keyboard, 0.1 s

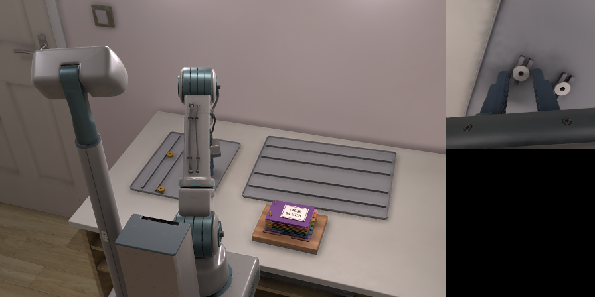R -140 1251 1566, 0 100 0, -99 0 -13, 28. Base. Camera 1285, -4 59 80, 100 6 0

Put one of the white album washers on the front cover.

> f3 s1
